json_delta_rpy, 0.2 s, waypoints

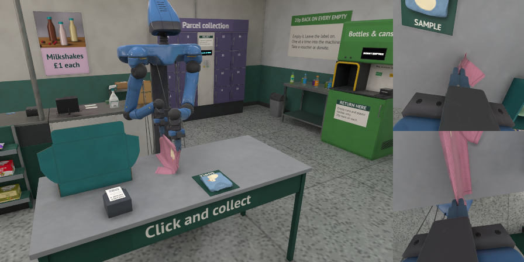R 257 -129 164, 18 0 -98, 0 -100 0, 4. L 548 -128 164, 18 1 -98, 0 -100 0, 4. Base. Camera 1941 -712 830, -84 43 -34, 46 89 -1

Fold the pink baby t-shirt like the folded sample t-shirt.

{"right": {"position": {"x": -0.1, "y": 3.4, "z": -12.0}, "rotation": {"roll": 0.0, "pitch": 1.3, "yaw": 0.0}, "grip": 0.00}, "left": {"position": {"x": 0.8, "y": 3.4, "z": -12.9}, "rotation": {"roll": -0.2, "pitch": 1.0, "yaw": 0.3}, "grip": 0.00}, "base": {"forward": 0.1, "left": 0.1, "turn_left": 0.0}}
